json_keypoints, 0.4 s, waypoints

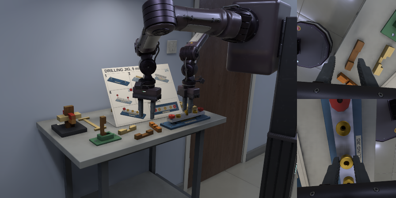R 349 -14 915, 0 0 -100, -96 29 0, 25. L 385 296 962, 0 -1 -100, 99 13 0, 42. Base. Camera -233 1188 1322, 55 -80 -26, -82 -57 2
{"right": {"points": [349.0, -13.8, 1035.4, 370.4, -20.3, 915.4, 327.5, -7.2, 915.4]}, "left": {"points": [385.2, 297.2, 1081.9, 415.5, 300.5, 961.8, 354.1, 292.5, 962.0]}, "base": [0.0, 0.0, 0.000]}

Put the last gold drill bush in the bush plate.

{"right": {"points": [349.3, -13.6, 1022.5, 359.1, -16.4, 902.5, 339.8, -10.5, 902.5]}, "left": {"points": [385.0, 297.0, 1082.0, 415.3, 300.4, 961.9, 353.9, 292.4, 962.2]}, "base": [0.0, 0.1, 0.000]}
